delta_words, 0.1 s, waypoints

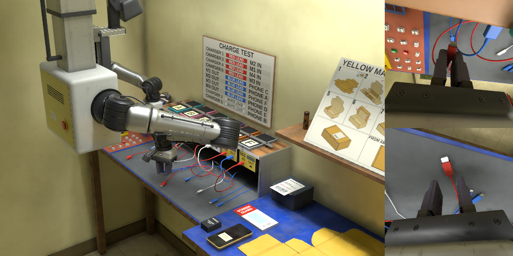R -119 969 1831, 0 100 0, -87 0 49, 27. L -188 897 2202, 0 100 0, 59 0 -81, 11. Camera 1854, 0 39 92, 100 0 0

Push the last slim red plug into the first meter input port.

R down 5 near 1 ccw 3 L right 0 tipaway 0 close 11
